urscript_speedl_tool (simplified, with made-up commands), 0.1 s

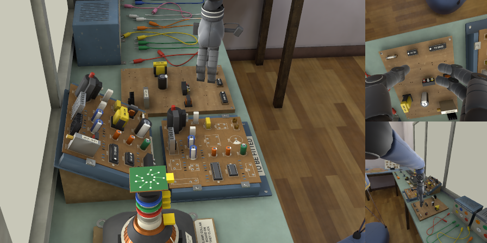R 93 751 1137, 0 100 0, -15 0 -99, 62, tips 0 -51 177, 15 35 164, -15 33 161. Base. Camera 1591, 2 64 77, 100 -3 0

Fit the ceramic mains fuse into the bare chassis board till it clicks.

speedl(in_tool([-0.001, -0.229, 0.070, -0.04, -0.01, 1.46]), a=5)
rq_move(185)
set_thumb([0.000, 0.037, -0.056])
set_index([0.000, -0.031, 0.000])
set_middle([0.000, -0.037, -0.004])
set_base([0.000, 0.000, 0.00])
